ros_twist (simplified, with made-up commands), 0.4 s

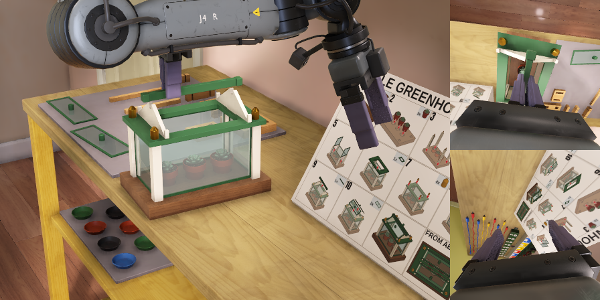R 405 -304 261, 32 -22 -92, 56 83 0, 94. L 137 37 220, 1 0 -100, -27 96 0, 9. Base. Camera -17 -1251 688, 18 89 -42, 98 -20 0

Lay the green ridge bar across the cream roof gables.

right_twist: {linear: {x: 0.000, y: 0.000, z: 0.000}, angular: {x: 0.00, y: 0.00, z: 0.00}}
right_gripper: {position: 0.094}
left_twist: {linear: {x: 0.000, y: 0.000, z: -0.018}, angular: {x: 0.03, y: -0.08, z: 0.00}}
left_gripper: {position: 0.000}
cmd_vel: {linear: {x: 0.000, y: 0.000}, angular: {z: 0.000}}
